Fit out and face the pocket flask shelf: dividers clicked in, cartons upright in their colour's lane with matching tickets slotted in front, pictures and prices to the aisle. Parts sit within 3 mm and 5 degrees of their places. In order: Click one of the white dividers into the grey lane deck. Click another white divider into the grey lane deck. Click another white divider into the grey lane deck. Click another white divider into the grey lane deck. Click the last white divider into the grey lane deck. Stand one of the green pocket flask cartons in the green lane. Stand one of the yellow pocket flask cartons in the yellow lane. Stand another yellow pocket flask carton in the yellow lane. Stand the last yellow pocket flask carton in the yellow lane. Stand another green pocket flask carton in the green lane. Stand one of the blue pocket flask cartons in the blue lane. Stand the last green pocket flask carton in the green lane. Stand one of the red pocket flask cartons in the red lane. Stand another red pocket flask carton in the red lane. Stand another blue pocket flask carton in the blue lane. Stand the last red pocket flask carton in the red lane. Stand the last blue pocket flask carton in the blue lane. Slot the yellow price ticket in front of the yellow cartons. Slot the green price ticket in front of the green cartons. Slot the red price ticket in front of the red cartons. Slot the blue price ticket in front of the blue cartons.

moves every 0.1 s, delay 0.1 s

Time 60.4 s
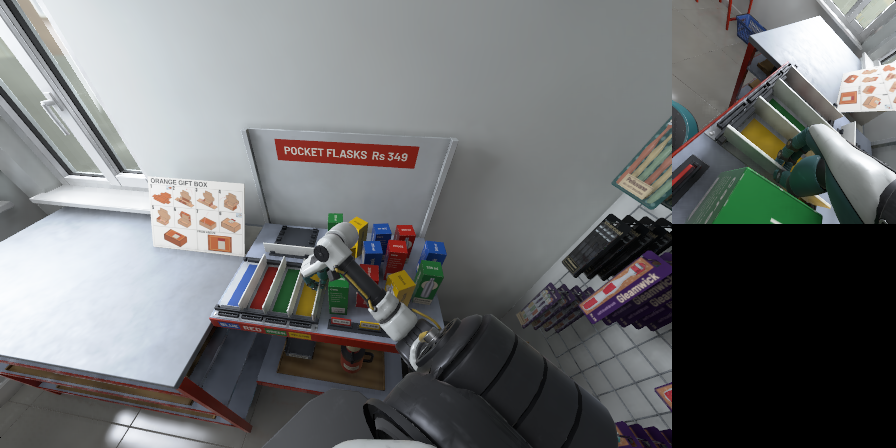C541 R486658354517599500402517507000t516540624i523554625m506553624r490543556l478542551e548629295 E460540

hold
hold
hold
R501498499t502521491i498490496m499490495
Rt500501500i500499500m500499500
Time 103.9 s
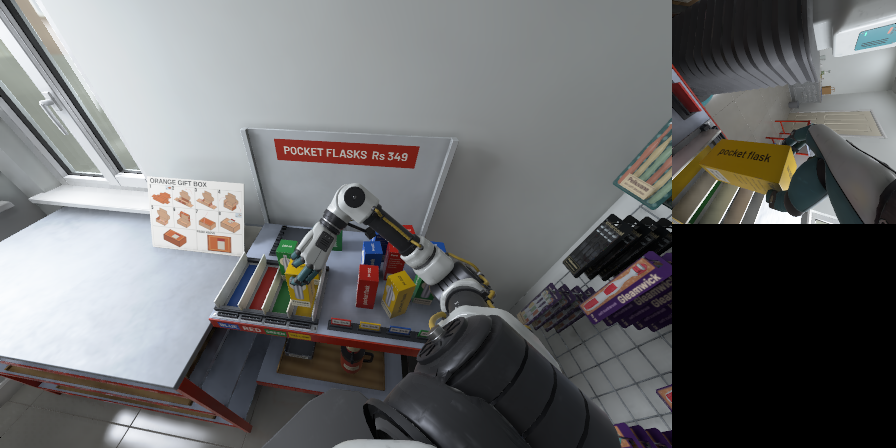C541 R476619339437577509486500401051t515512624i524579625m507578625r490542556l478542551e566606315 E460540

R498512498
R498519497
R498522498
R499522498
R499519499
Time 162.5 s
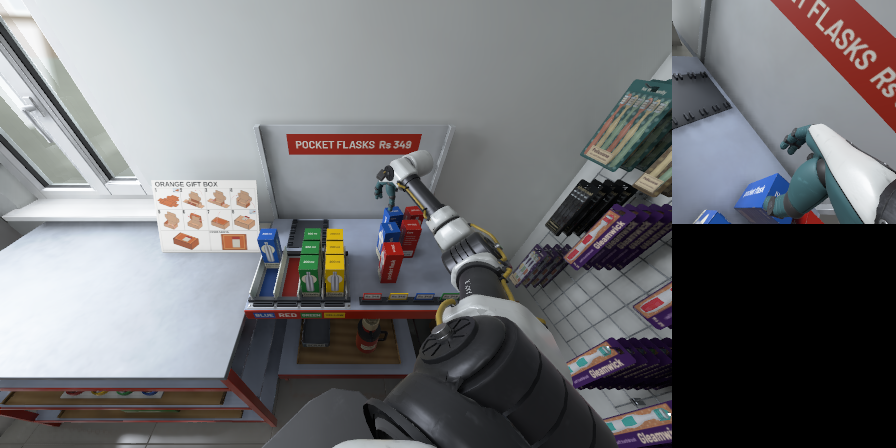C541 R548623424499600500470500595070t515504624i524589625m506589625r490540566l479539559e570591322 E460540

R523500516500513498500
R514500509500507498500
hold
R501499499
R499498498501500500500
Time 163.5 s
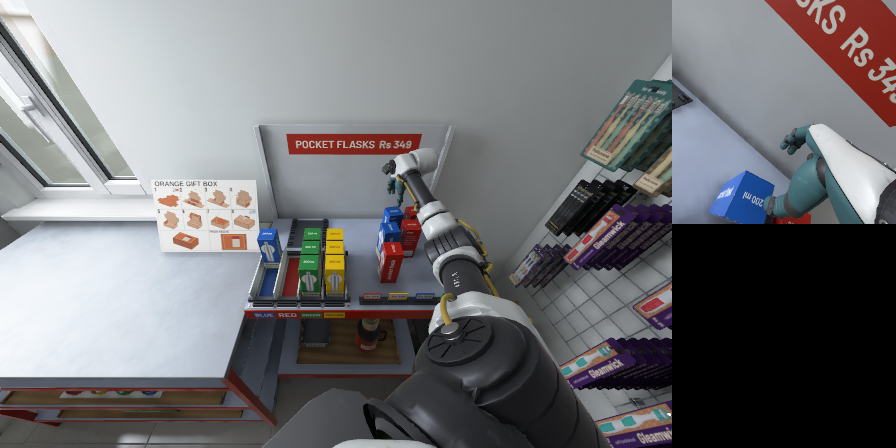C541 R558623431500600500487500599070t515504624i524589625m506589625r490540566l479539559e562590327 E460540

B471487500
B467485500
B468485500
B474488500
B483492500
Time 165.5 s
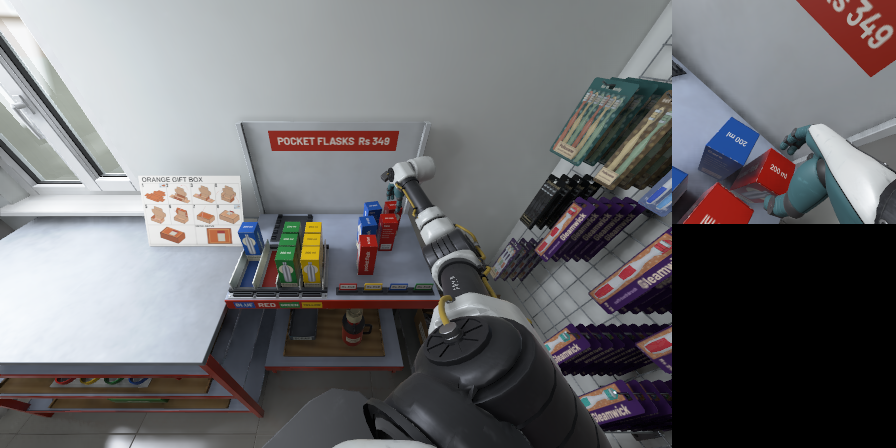C541 R557631431500600500487500599064t515507624i524586625m506586625r490540566l479539559e561592326 E460540

R499508497t500505500i500495500m500495500
R500505498t500505500i500495500m500495500
Rt500504500i500495500m500495500
Rt500499500i500495500m500495500
Rt500501500i500499500m500499500
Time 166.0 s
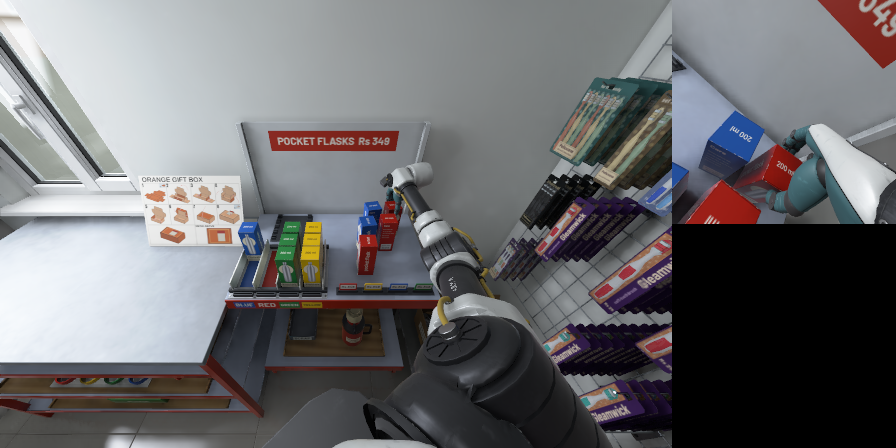C541 R557635431500600500487500599053t515511624i524580625m506580625r490540566l479539559e560593326 E460540

Rt500507500i500498500m500498500r500500499
Rt501513499i500497499m500497499r500500497l501501498
Rt501513499i500495499m500495499
Rt500513499i499494500m500494499r500500497l501500497
Ri499493500m500493499r500500497l500500498
Rl500500498
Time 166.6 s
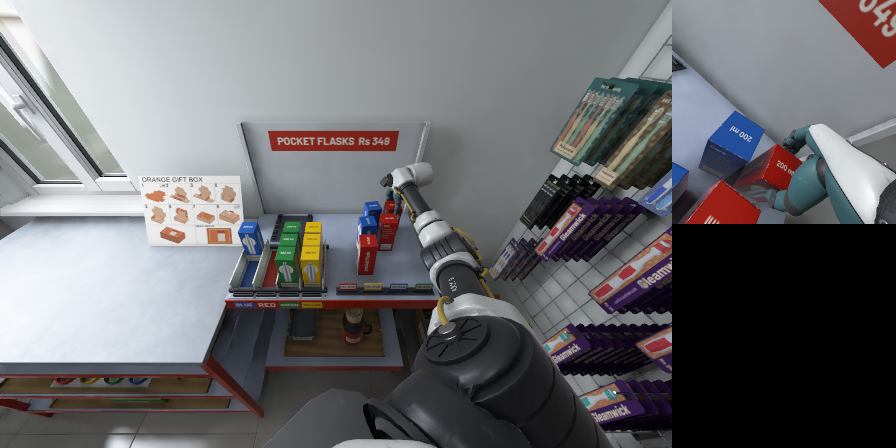C541 R557635431500600500487500599051t515513624i524579626m506579625r490540562l479539556e560593326 E460540

R500498497r500500497l500500498
hold
Rr500501497l501501498
hold
Rr500501498l500501498
hold
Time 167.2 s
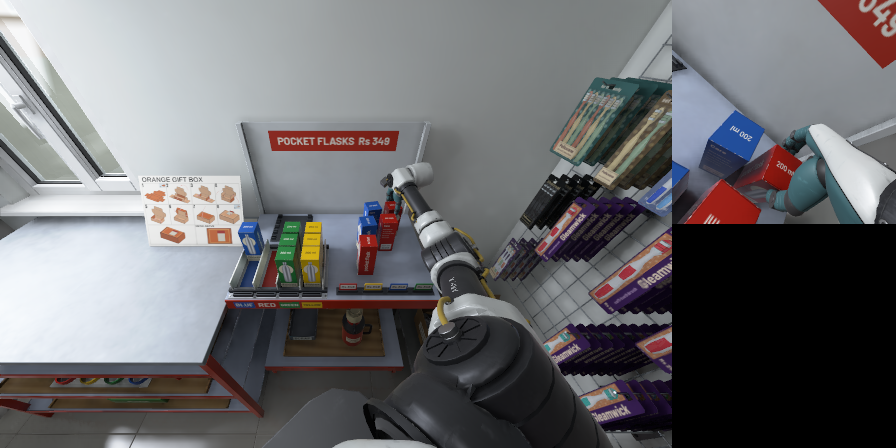C541 R557635430500600500487500599051t515512624i523578626m506578625r490541558l479540552e561594326 E460540

R500493498
R500486498r499501499l500501499
R500471498
R499454498
R499438497
R499431497
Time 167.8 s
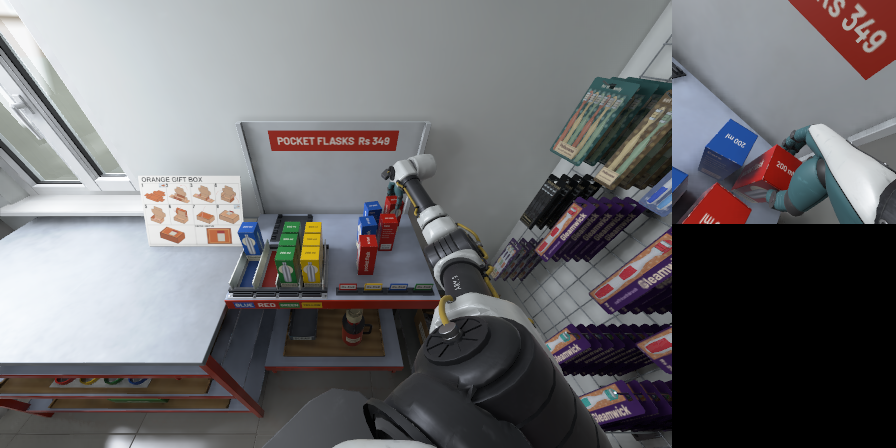C541 R557625430500600500487500599051t515512624i523578626m506578626r490542556l478542551e562591326 E460540

R500431497
R499439498
R490449495
R475460491
R458469486
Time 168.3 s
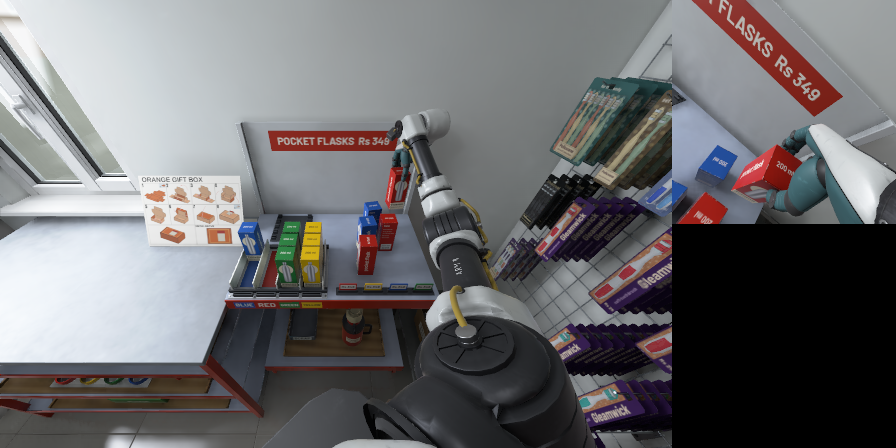C541 R556595430500600500487500599051t515512624i523578626m506578626r490542556l478542551e558580333 E460540

R444479481
R435487478
R432494478
R431497479
R432498479
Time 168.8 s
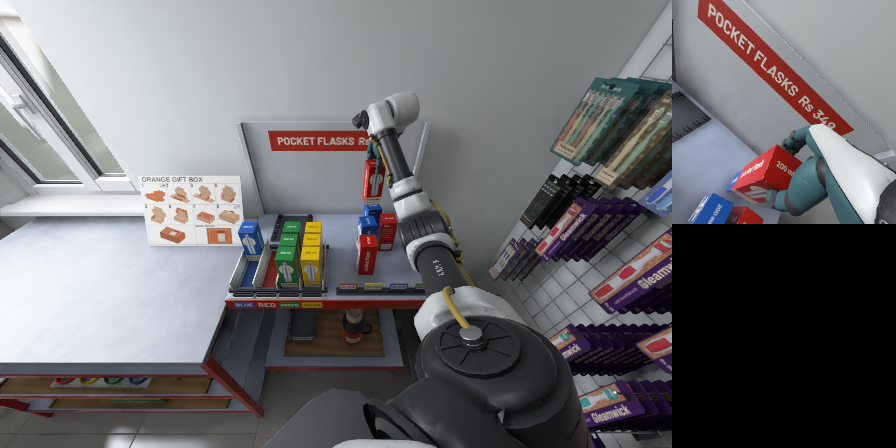C541 R529586422500600501487499599051t515512624i523578626m506578626r490542556l478542551e544586334 E460540

R432498478499501500500
R432497478500502500500
R431497477500502501500
R432498478500502500500
R432498478500502500500
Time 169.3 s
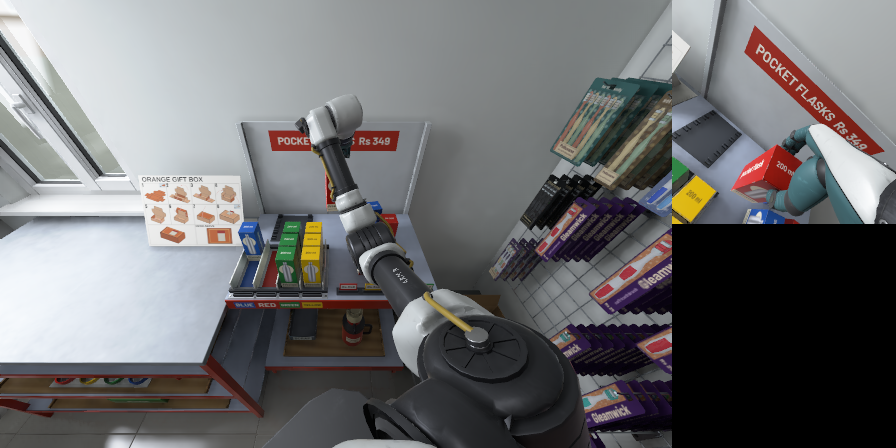C541 R495586411500600501489499599051t515512624i523578626m506578626r490542556l478542551e516592331 E460540

R433498478500503500500
R433499478500503500500
R433499479500503500500
R437501480500503500500
R446505482500503500500
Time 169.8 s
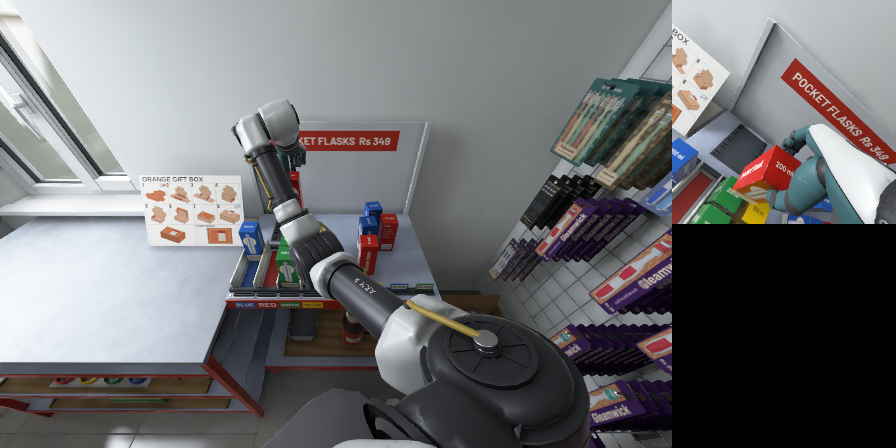C541 R461586401500600500494500600051t515512624i523578626m506578626r490542556l478542551e488589321 E460540

R460512486500503500500
R475520491500503500500t502513498r500501499
R488532495500503500500
R497545498
R500551498
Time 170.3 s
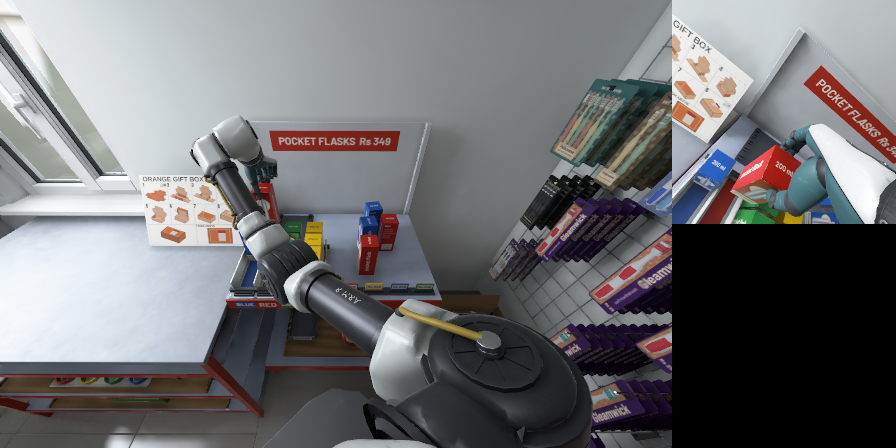C541 R443595396501600500499500600051t515513624i523578626m506578626r490543556l478542551e478588313 E460540

R500547498
R500536498
R500523498t500512499i500494499
R500511498
R500503498
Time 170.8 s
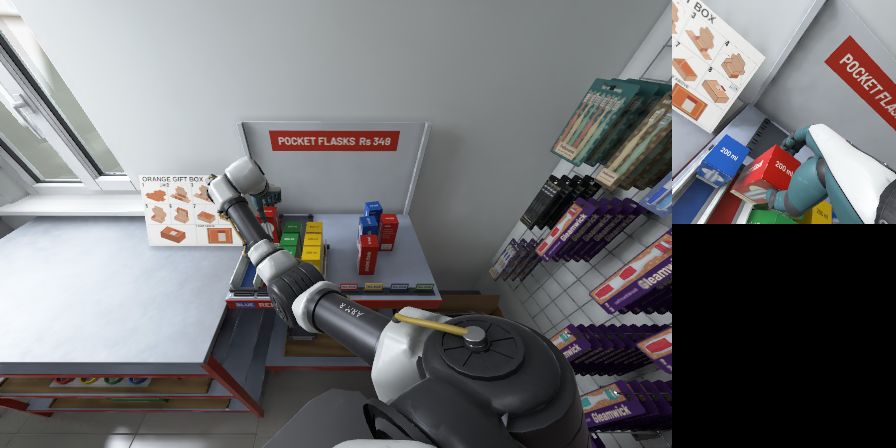C541 R443617396501600500500500600051t516513624i524579626m506578626r490543556l478542551e482599309 E460540

hold
hold
hold
R500503499501500500500
R500510499
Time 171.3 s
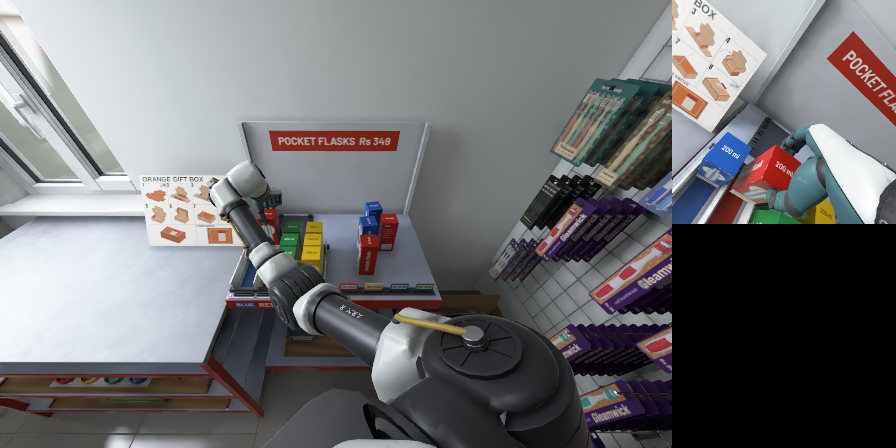C541 R443618396500600500500500600051t515512624i524578625m506578626r490543556l478542551e482600308 E460540

R500518499501500500500
R500521499502500500500
R500521499
R500518498
R500513498
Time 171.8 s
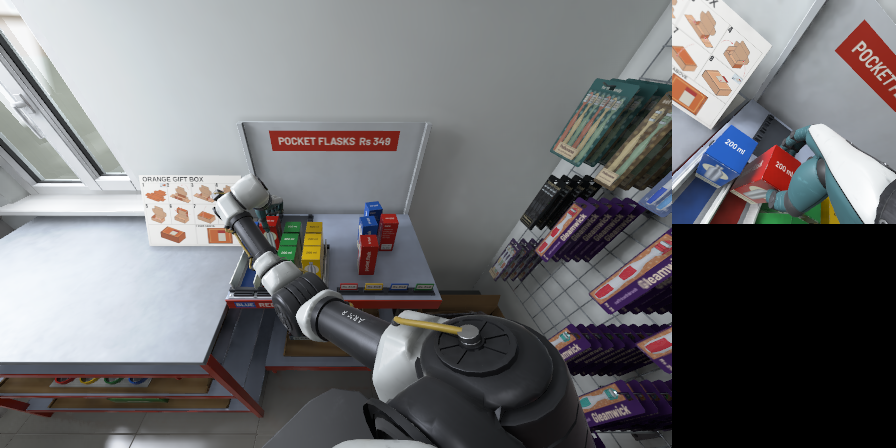C541 R443628396501600502500498600051t515512624i524578625m506578626r490543556l478542551e484604306 E460540

R500510498
R500506499
R500503499t500510500i500496500m500496499
Rt500503500i500499500m500498500
Rt500499500i500501500m500501500
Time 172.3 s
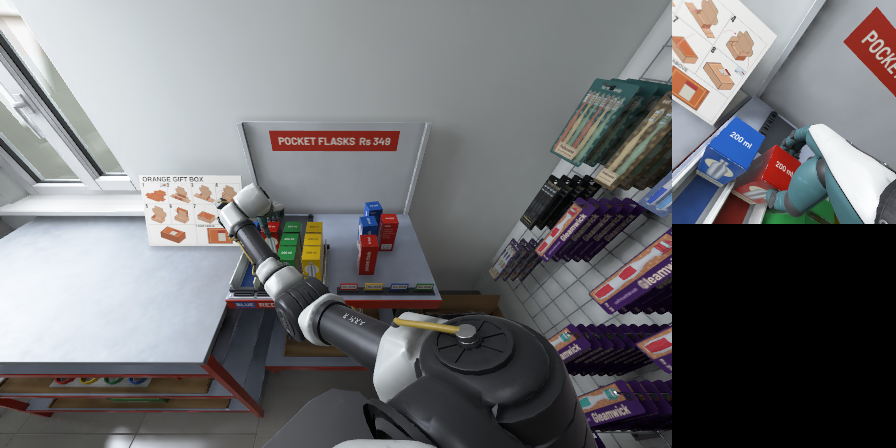C541 R442633396500600502500498600051t515512624i524578625m506578626r490543556l478542551e485606305 E460540

Rt500497500i500503500m500503500
Rt500497500i500503500m500503500
hold
Rt500500499i500502500m500503500r500499502l500499501
Rt500501500m500502500r500499504l500499504
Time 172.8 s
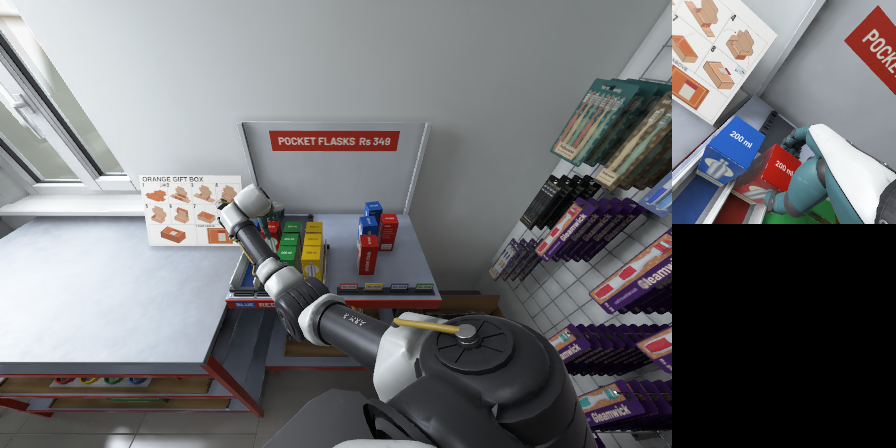C541 R442633396501600502500498600058t515509624i524582626m507582626r490543556l478542551e485606305 E460540

Rl500499503
Rr500499506l501499505
Rr500500504l500500503
Rr500501503l500500503
R500494498r500500502
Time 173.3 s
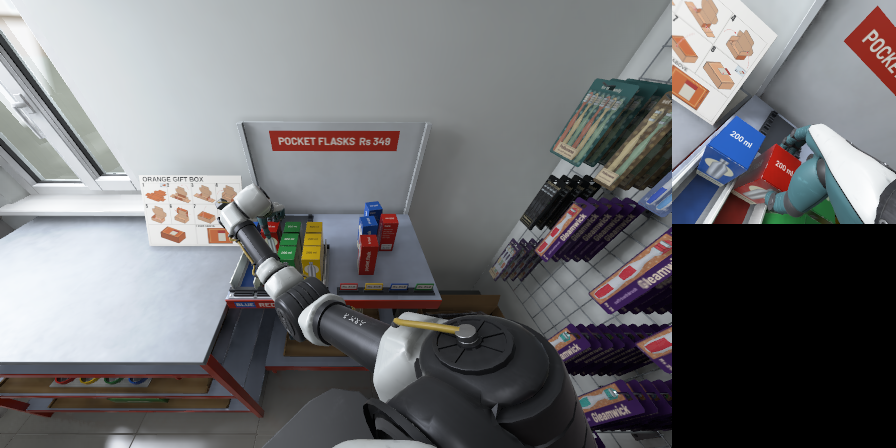C541 R442633396500600502500498600058t515510624i524583626m507584626r490541563l478540557e485606305 E460540

R500487498l501500501
R504479499500504501500l501500501
R512473500500511502500r500499501
R528473501500519504500t500494500i500506500m500506500l500499501
R545477502501525506500r500499501
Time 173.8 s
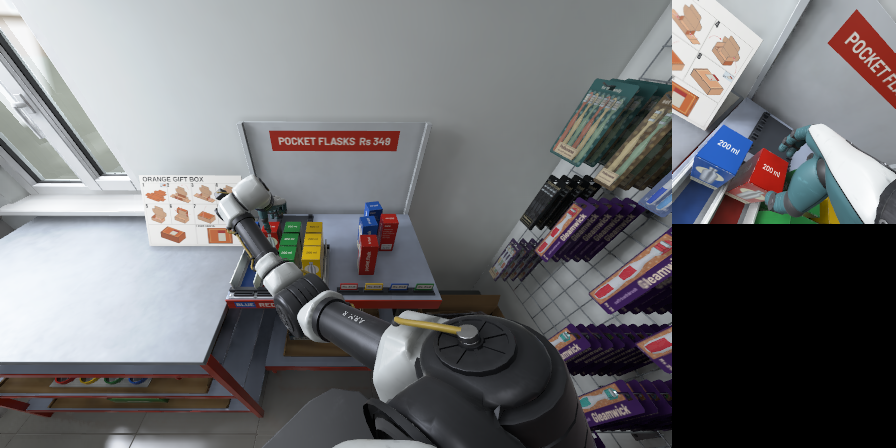C541 R446625397499600502510498600059t515510624i524583626m507584626r490541565l479540559e484605306 E460540

R558485504501528506500
R564493504502529506500t500499500
R567496505502529506500
R566498504503528505500
R566498505503527504500
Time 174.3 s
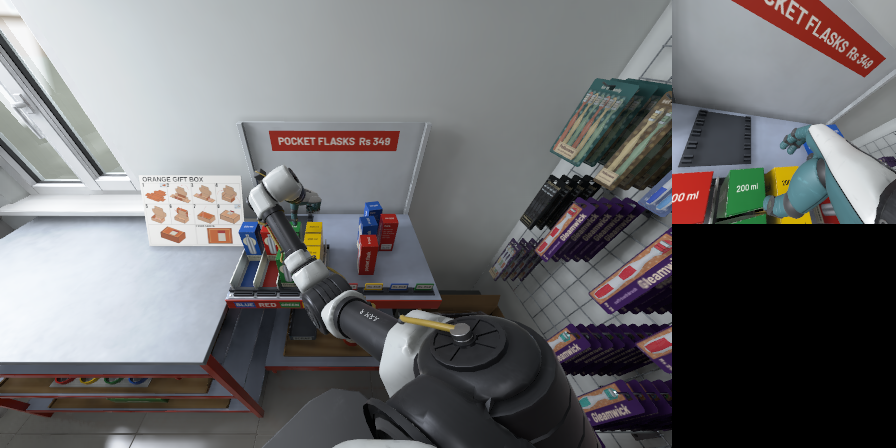C541 R475621400489599508555499583069t515504624i524589626m507589626r490540566l478539559e497611311 E460540

R566499504504527504500
R566498505504527504500
R566498505505527503500
R567498506505526503500
R567500506505526503500
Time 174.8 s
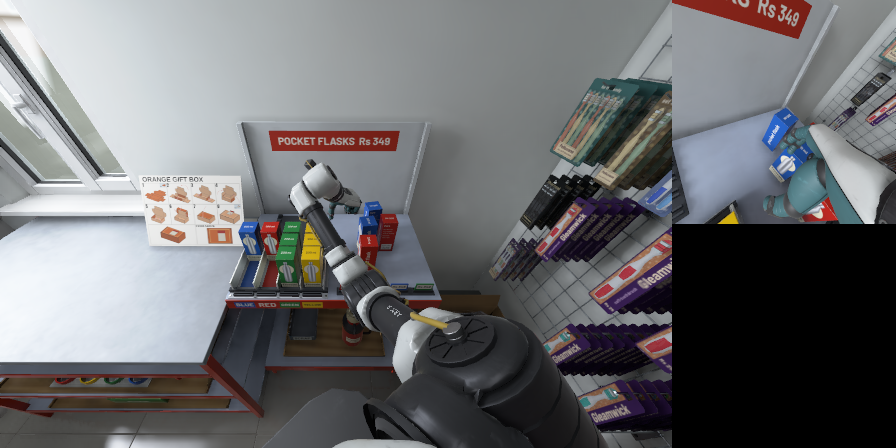C541 R508621403489597521587499549069t515504624i524589626m507589626r490540566l478539559e518614316 E460540

R567501506505525502500
R565503506505524501500
R558505506505521501500
R549506505504517500500
R537506503503512500500
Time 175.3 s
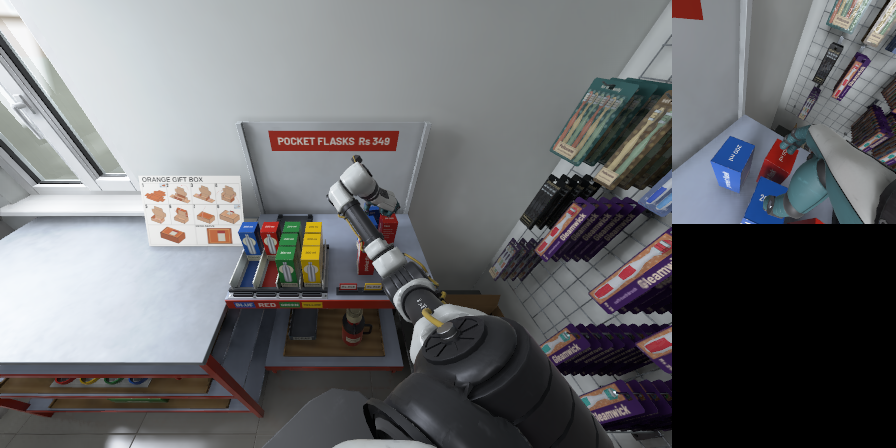C541 R540623408496595532599500511069t515504624i524589626m507589626r490540566l478539559e540611320 E460540

R523505502501507500500
R512503500
hold
hold
hold
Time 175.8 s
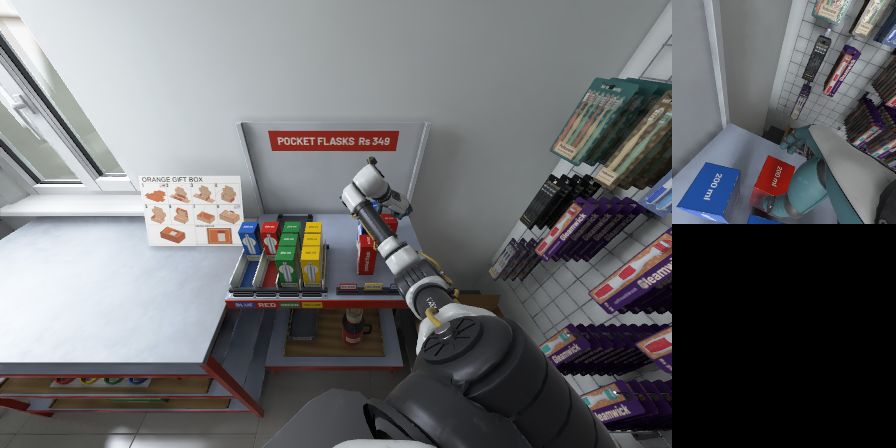C541 R549625409499594534600500502069t515504624i524589626m507589626r490540566l478539559e547609320 E460540

hold
hold
R499499500
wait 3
R500506498501500500500
R501514497t500505500i500496500m500495500
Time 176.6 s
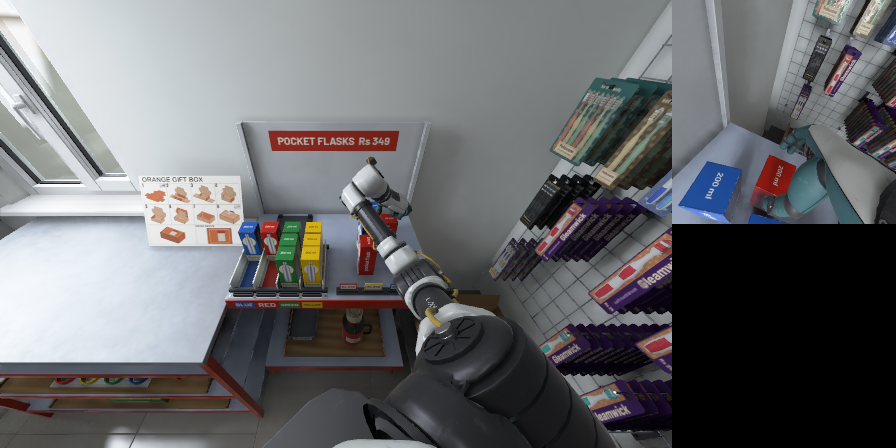C541 R549626409499594534600500502069t515505624i524589626m507589626r490540566l478539559e547609320 E460540

R501517497
R501514497t500505500i500496500m500495500
R500509498t500504500i500496500m500495500
R499506498t500504500i500496500m500495500
Rt500504500i500496500m500494500
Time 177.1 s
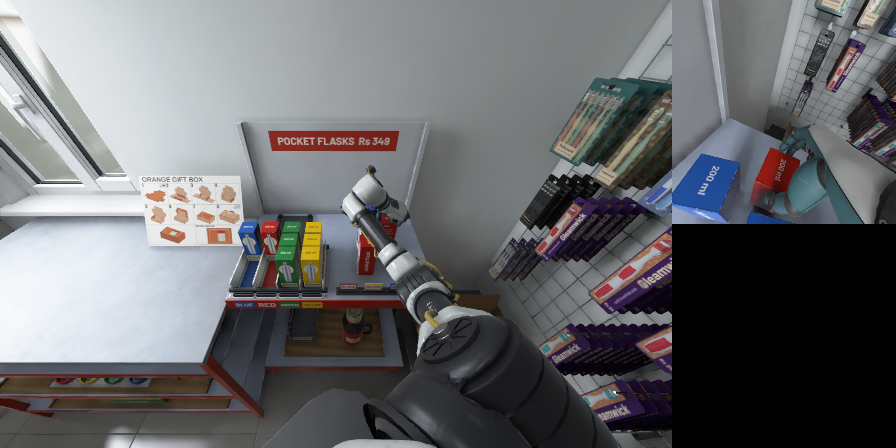C541 R549633409499594534600500502058t515510624i524584626m507583626r490540566l478539559e548612317 E460540

R500500499t500499500i500495500m500494500
Ri500495500m500499500
Rt499499500i500495500
Rt499504500i499500500m500498499
Rt500509500i499498500m500495499r500500499l501500499
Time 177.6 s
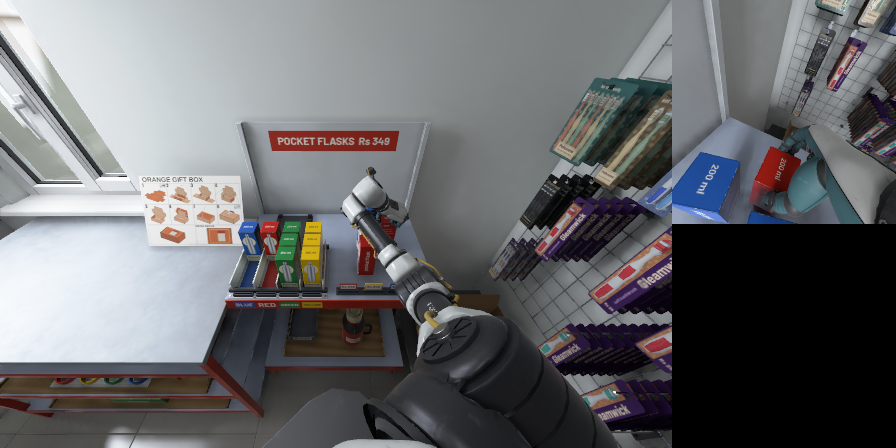C541 R550634409499594534600500502054t516509624i524578626m507579626r490540566l478539559e548612317 E460540

Rt501513499i499496499m499493498r500500497l501501497
R499494498i500494499
R499487498t500512499i500493499m500492499r500500497l501500497
R500471499501499500500r500500497l500500498
R500454499500497499500l500500498
